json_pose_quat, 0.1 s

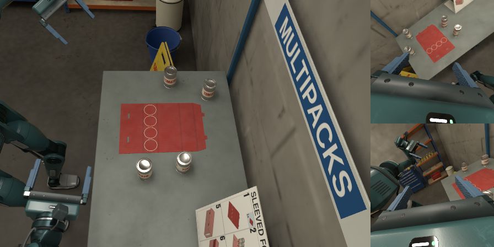R 405 -217 1182, 1 100 -7, 96 -3 -28, 110. L 371 234 1236, 63 -26 -73, -64 -71 -30, 110. Base. Camera 647 -487 1878, 8 51 -86, 100 -1 9
{"right": {"position": [0.405, -0.217, 1.182], "rotation": [0.545, -0.587, -0.436, -0.410], "gripper": 0.110}, "left": {"position": [0.371, 0.234, 1.236], "rotation": [0.014, -0.848, 0.382, -0.366], "gripper": 0.110}, "base": [0.000, 0.000, 0.000]}

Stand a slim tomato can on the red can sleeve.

{"base": [0.007, 0.003, 0.004]}
